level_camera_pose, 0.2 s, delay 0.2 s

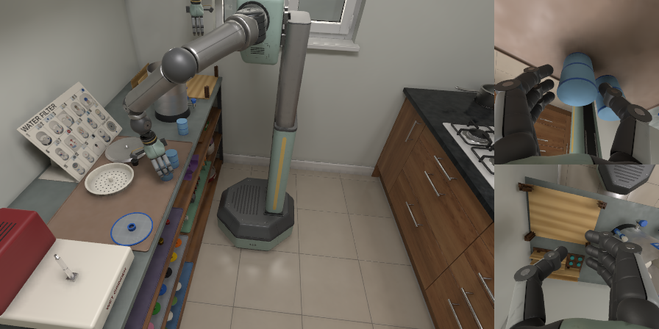R -272 501 1756, 0 100 1, 17 1 -98, 25, tips 0 -23 145, 23 21 147, 0 21 146, -23 20 146. L -332 812 906, 19 98 8, -42 0 91, 66, tips 0 42 145, 23 -41 147, 0 -41 147, -23 -41 147. Base. Camera 1723, 2 66 75, 100 -3 0
R432625689500600501517501402025t500500500i500500500m500500500r500500500 L417703476519598508458500591066t500500500i500500500m500500500r500500500 B500500500

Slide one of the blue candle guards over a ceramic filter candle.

L417703476519598508458500591048t500491500i500507500m500507500r500507500
